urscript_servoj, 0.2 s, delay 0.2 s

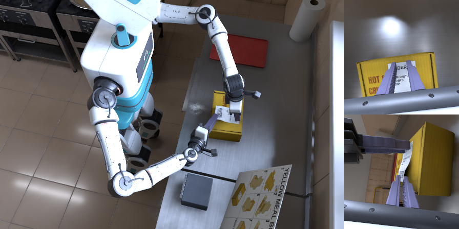R joints 59 59 -88 105 -14 24 -21, 465 -57 946, 27 93 -25, 1 -26 -97, 8. L joints 103 -2 -115 64 -78 71 -111, 563 -18 945, 20 5 -98, 9 -100 -4, 27. Torso joints 387. Base. Camera 474 -759 2185, -14 47 -87, 97 25 -2
servoj([1.0264, 1.0315, -1.5441, 1.8250, -0.2399, 0.4239, -0.3647]) # right
rq_move(239) # right
servoj([1.8024, -0.0417, -2.0104, 1.1215, -1.3647, 1.2405, -1.9388]) # left
rq_move(201) # left
set_torso([0.387])
set_base([0.000, 0.000, 0.0000])

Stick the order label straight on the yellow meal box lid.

servoj([1.0249, 1.0920, -1.5325, 1.8406, -0.2352, 0.4712, -0.3650]) # right
rq_move(229) # right
servoj([1.7891, -0.0253, -2.0140, 1.1389, -1.3746, 1.2102, -1.9312]) # left
rq_move(200) # left
set_base([0.000, 0.000, -0.0004])
